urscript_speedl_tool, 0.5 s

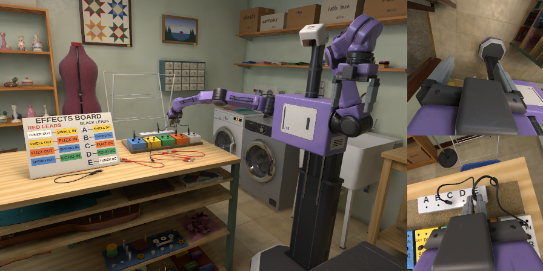R -217 419 1881, -32 74 59, 88 0 48, 11. L 447 110 806, 0 100 0, -51 0 86, 94. Base. Camera 1413, 1 26 97, 100 -3 0

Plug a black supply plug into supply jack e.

speedl(in_tool([-0.031, 0.032, 0.059, 0.00, 0.00, 0.00]), a=5) # right
rq_move(240) # right
speedl(in_tool([0.000, 0.000, 0.000, 0.00, 0.00, 0.00]), a=5) # left
rq_move(0) # left
set_base([0.000, 0.000, 0.000])
